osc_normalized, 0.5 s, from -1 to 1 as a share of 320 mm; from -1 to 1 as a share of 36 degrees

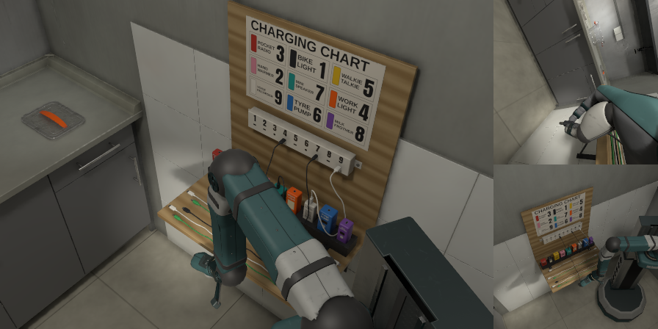R 139 -507 795, -29 -30 -91, 59 -80 8, 0, tips 16 37 124, 17 57 126, 6 43 69. Base. Camera 333 328 1989, -26 -69 -67, -94 35 0

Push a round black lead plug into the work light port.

[0.000, 0.000, 0.000, 0.000, 0.000, 0.000, 1.00, 0.000, 0.000, 0.000, 0.001, -0.003, 0.001, 0.000, 0.001, -0.014, 0.000, 0.000, 0.000]
